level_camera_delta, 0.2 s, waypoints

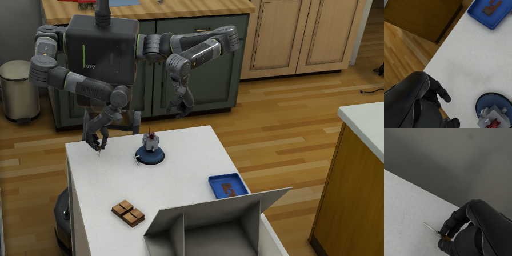R -249 1277 1655, 13 99 -5, -98 12 -17, 7, tips 16 36 125, 21 57 126, 4 58 125, -13 51 122, -28 53 109. L 25 1154 1729, -49 87 8, -86 -47 -19, 18, tips 15 -24 124, 15 -70 126, 7 -44 74, -10 -40 66, -21 -39 59. Base. Camera 1339, 5 57 82, 100 -8 0

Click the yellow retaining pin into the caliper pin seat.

R507493499500470497493t500509497i500495498m500495498r500500500l500500500 L501500500500500500499t500500500i499501500m500500499r500500500l500500500 B500500500
